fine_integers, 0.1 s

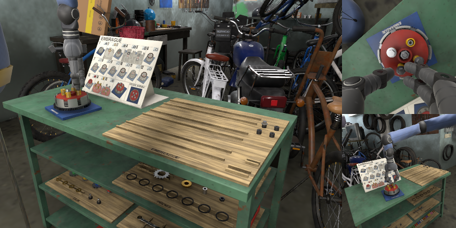R 749 119 116, 1 0 -100, 88 48 1, 18, tips 0 -21 176, 15 20 178, -15 20 178. Base. Camera -171 -511 403, 90 24 -37, 25 -97 0
74886,11928,11573,15964,26989,104,1775,0,-2066,17635,1517,1959,17842,-1517,1958,17776,0,0,0

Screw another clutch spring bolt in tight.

74995,11835,11550,9733,29773,36,1780,0,-2055,17630,1517,1944,17847,-1517,1957,17769,-1,2,0
